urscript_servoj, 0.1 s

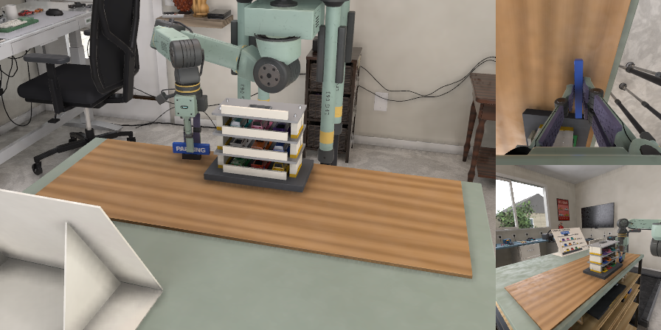R joints 101 100 -73 135 -71 95 119, 500 -166 51, 0 0 -100, -99 -13 0, 12. Torso joints 619. Base. Camera 1725 356 646, -86 -26 -45, -28 96 -1
servoj([1.7575, 1.7383, -1.2826, 2.3594, -1.2442, 1.6525, 2.0839])
rq_move(230)
set_torso([0.619])
set_base([0.000, 0.000, 0.0000])

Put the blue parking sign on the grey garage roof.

servoj([1.7577, 1.7515, -1.2543, 2.3490, -1.2165, 1.6648, 2.0811])
rq_move(241)
